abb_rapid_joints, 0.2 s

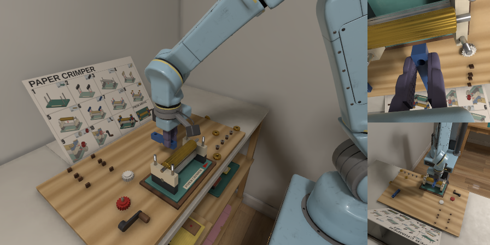R joints -25 24 -8 111 -9 52 1, 491 150 948, 1 0 -100, -1 100 0, 15. Torso joints 478. Camera 207 479 1277, 50 -69 -52, -81 -59 2
MoveAbsJ [-25.3,24.3,-7.8,111.3,-9.3,51.7,0.9], vmax, fine, tool0;
g_MoveTo 14.9;
Set_torso [477.6];

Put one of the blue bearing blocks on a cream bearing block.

MoveAbsJ [-30.8,21.6,-7.4,113.3,-10.2,52.7,6.8], vmax, fine, tool0;
g_MoveTo 0.5;
